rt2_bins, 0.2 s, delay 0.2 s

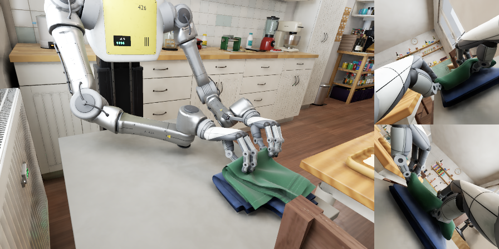R 739 115 60, 71 5 -70, 63 40 66, 3, tips 17 42 133, 29 60 136, 7 63 137, -11 53 132. L 717 230 63, 67 -28 -69, -71 4 -70, 0, tips 18 -47 132, 18 -63 136, 6 -57 134, -11 -53 132. Base. Camera 1076 -316 414, -76 50 -41, 52 85 7

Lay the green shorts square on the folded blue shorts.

0 128 126 127 131 128 126 255 128 128 128 128 128 128 128 128 128 128 128 128 126 125 126 126 127 128 255 128 128 128 128 128 128 128 128 128 128 128 128 128 128 128
